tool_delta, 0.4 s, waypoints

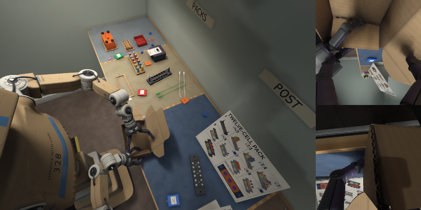R -73 995 215, 62 73 29, -33 -9 94, 30, tips 0 -14 148, 0 32 149. L -69 895 251, 36 76 -55, 86 -3 52, 126, tips 0 81 138, 0 -77 146. Base. Camera 1869, 3 86 50, 100 -3 0

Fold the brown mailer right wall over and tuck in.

R495496506492506494485t500516494i500477494 L578483429494501488500t500524484i500463470 B500500500
